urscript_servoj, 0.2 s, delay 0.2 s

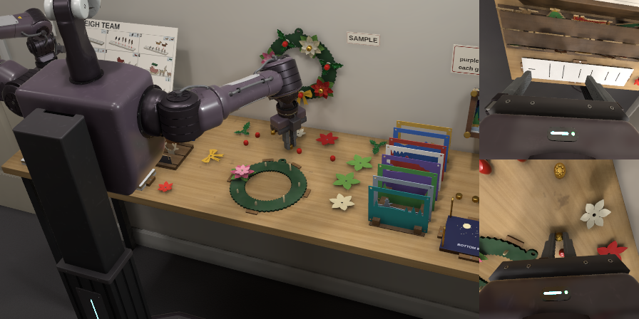R joints 85 32 -114 61 -64 9 63, 583 -278 17, 0 0 -100, 86 -52 0, 15. L joints -5 115 -3 117 -71 18 120, 373 424 209, 0 0 -100, 0 -100 0, 110. Torso joints 770. Base. Camera -967 -913 1242, 70 38 -60, 39 -91 -11
servoj([1.4891, 0.5610, -1.9978, 1.0567, -1.1154, 0.1631, 1.0910]) # right
rq_move(221) # right
servoj([-0.0790, 1.9988, -0.0586, 2.0429, -1.2417, 0.3137, 2.1007]) # left
rq_move(0) # left
set_torso([0.770])
set_base([0.000, 0.000, 0.0000])

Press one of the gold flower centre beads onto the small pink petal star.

servoj([1.5620, 0.6370, -1.9573, 1.2143, -1.1925, 0.1269, 1.1455]) # right
rq_move(254) # right
servoj([-0.0760, 1.9985, -0.0604, 2.0441, -1.2426, 0.3136, 2.1007]) # left
set_base([0.000, 0.000, -0.0006])
